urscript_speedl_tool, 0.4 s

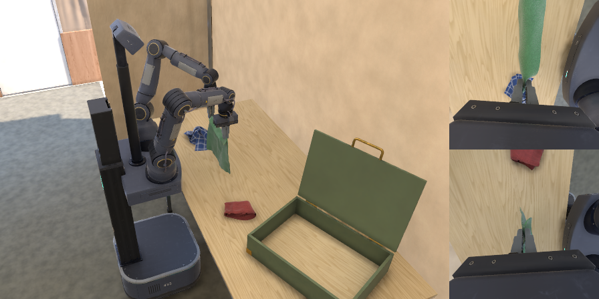R 4 1103 1630, 0 100 0, -93 0 -37, 4. L -72 1102 1819, 0 100 0, -93 0 -37, 6. Base. Camera 1387, 0 59 81, 100 0 0

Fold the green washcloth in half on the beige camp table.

speedl(in_tool([0.000, 0.000, 0.000, 0.00, 0.00, 0.00]), a=5) # right
rq_move(255) # right
speedl(in_tool([0.000, 0.000, 0.000, 0.00, 0.00, 0.00]), a=5) # left
rq_move(240) # left
set_base([0.000, 0.000, 0.000])
